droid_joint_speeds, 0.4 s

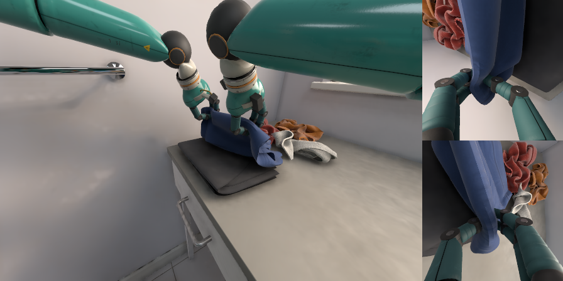R joints 79 9 -57 73 27 -97 108, 576 53 933, 57 -16 -81, 58 -61 54, 3, tips 0 -17 145, 12 3 146, -12 3 147. L joints 83 57 -81 85 -115 49 -150, 651 211 924, 57 -10 -81, -71 44 -55, 0, tips 0 -8 141, 12 -24 146, -12 -24 146. Torso joints 483. Base. Head 20 26. Camera 194 31 1070, 85 31 -44, 34 -94 0

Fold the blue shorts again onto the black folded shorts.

[-0.14, -0.04, -0.10, 0.17, -0.18, 0.03, 0.20, 1.00, 0.000, 0.000, 0.000, 0.000, 0.000, 0.000, 0.000, 0.000, 0.000, -0.15, 0.14, -0.04, 0.22, -0.26, -0.11, 0.12, 1.00, 0.000, 0.000, 0.000, 0.000, 0.000, 0.000, 0.000, 0.000, 0.000, 0.000, 0.000, 0.000, 0.000, 0.00, 0.00]
